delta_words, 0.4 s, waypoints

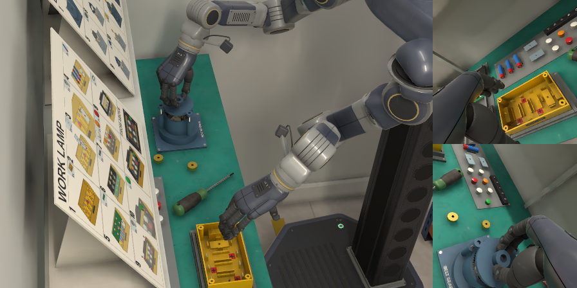R -62 1243 1418, 1 100 0, -65 0 -76, 19, tips 15 28 124, 24 62 125, 6 63 125, -10 40 61, -21 40 55. L 108 1207 986, 0 100 0, 96 0 27, 96, tips 15 12 123, 21 -106 124, 4 -106 125, -13 -107 122, -28 -104 102. Base. Camera 2146, 2 70 71, 100 -3 0

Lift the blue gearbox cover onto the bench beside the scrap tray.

R left 2 up 33 away 1 cw 1 close 15t502521494i498491497m500489496r500501496l500501497 L right 0 B500500500
